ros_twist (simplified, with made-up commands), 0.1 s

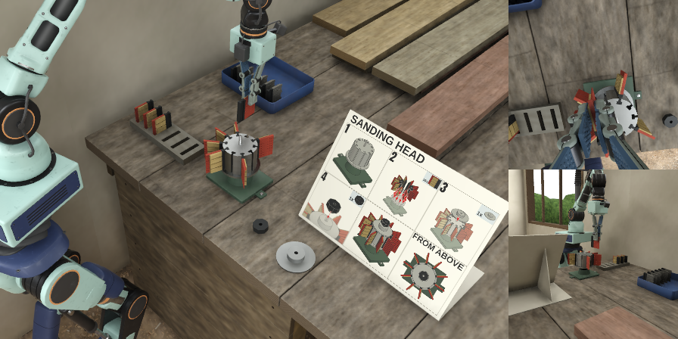R 490 -326 230, 0 3 -100, -15 -99 -3, 8. Base. Camera -578 -928 1105, 65 35 -68, 50 -87 3

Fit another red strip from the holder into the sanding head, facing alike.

twist: {linear: {x: 0.010, y: -0.022, z: -0.075}, angular: {x: -0.02, y: -0.01, z: 0.30}}
gripper: {position: 0.000}
cmd_vel: {linear: {x: 0.000, y: 0.000}, angular: {z: 0.00}}
